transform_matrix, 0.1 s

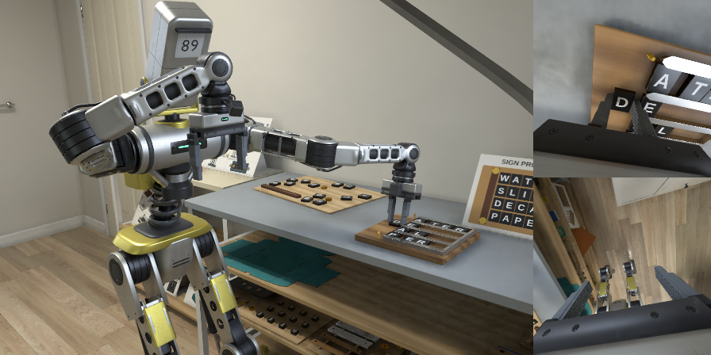R 385 -120 307, 0 0 -100, 0 -100 0, 110. L 459 502 37, 0 -21 -98, 100 -1 0, 33. Base. Camera 1125 -717 519, -69 68 -24, 71 70 -4
right matrix: 1.000 -0.001 0.001 0.385 -0.001 -1.000 0.001 -0.120 0.001 -0.001 -1.000 0.307; gripper: 0.110
left matrix: 0.008 1.000 -0.001 0.459 0.978 -0.008 -0.210 0.502 -0.210 0.000 -0.978 0.037; gripper: 0.033
base: 0.000 0.000 0.000

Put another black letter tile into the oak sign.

right matrix: 1.000 -0.001 0.000 0.386 -0.001 -1.000 0.000 -0.120 0.000 0.000 -1.000 0.307
left matrix: 0.010 1.000 0.000 0.469 0.978 -0.009 -0.211 0.503 -0.211 0.002 -0.978 0.035; gripper: 0.025
